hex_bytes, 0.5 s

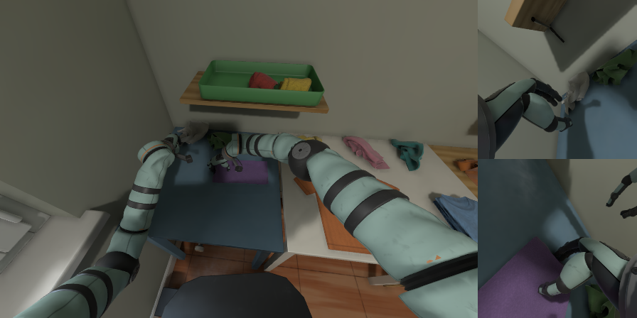R -81 590 435, 6 99 13, -100 5 7, 60, tips 12 3 105, 18 76 106, 3 76 106. L -239 463 446, -6 93 37, 17 37 -91, 35, tips 13 -16 105, 18 -63 105, 3 -63 105. Base. Head -3 41. Camera 1345, 1 76 65, 100 -1 0

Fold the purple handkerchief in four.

8097FA82F74E80681641280981B7FF800800800800800800800800800800800800916800800800800800800800800800800800800800800
